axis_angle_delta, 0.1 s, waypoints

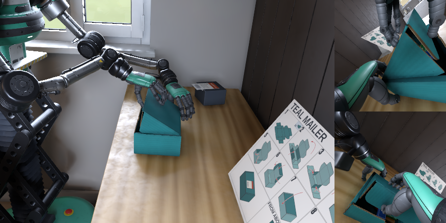R 509 38 966, 29 2 -96, 95 8 30, 61, tips 15 9 124, 21 85 125, 3 85 125, -13 85 122, -27 84 111. L 604 104 886, 21 -27 -94, -56 75 -34, 70, tips 15 -5 125, 21 -89 125, 4 -89 126, -13 -90 121, -28 -92 108. Base. Camera 678 -978 1419, -10 90 -43, 99 13 5

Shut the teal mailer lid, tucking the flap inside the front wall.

right position: -0.6 0.1 -1.2; rotation: 0.08 -1.00 0.00 5.8; gripper: 5.8; thumb: 0.0 0.4 0.0; index: 0.0 -0.1 0.0; middle: 0.1 -0.1 0.0; ring: 0.0 0.1 0.0; little: -0.1 0.3 -0.2
left position: 0.0 0.0 0.0; rotation: 0.43 -0.51 -0.74 0.2; gripper: 6.9; thumb: 0.0 0.0 0.0; index: 0.2 0.1 0.0; middle: 0.0 0.0 -0.1; ring: 0.0 0.0 0.0; little: 0.0 0.0 0.0
base: 0.0 0.0 0.0
